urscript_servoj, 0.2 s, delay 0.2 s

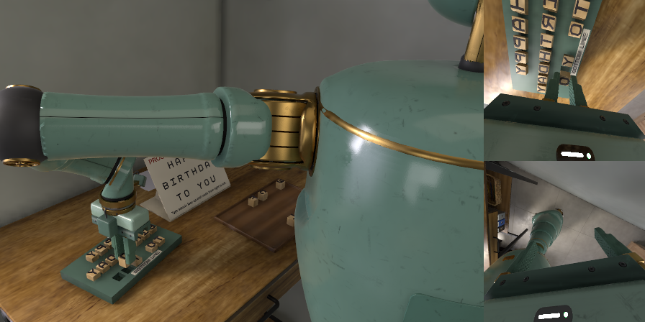R joints 4 140 3 137 151 -69 54, 272 -309 317, 0 0 -100, 0 -100 0, 110. L joints 71 116 -109 122 -121 63 -33, 155 526 60, 1 0 -100, -42 -91 0, 19. Torso joints 512. Base. Camera -517 249 643, 89 6 -46, 8 -100 3
servoj([0.0664, 2.4508, 0.0516, 2.3903, 2.6431, -1.2112, 0.9480]) # right
rq_move(0) # right
servoj([1.2404, 2.0169, -1.8961, 2.1283, -2.1032, 1.0987, -0.5677]) # left
rq_move(211) # left
set_torso([0.512])
set_base([0.000, 0.000, 0.0000])

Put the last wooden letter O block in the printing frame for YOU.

servoj([1.2395, 1.9954, -1.9045, 2.1220, -2.1153, 1.0961, -0.5445]) # left
rq_move(255) # left
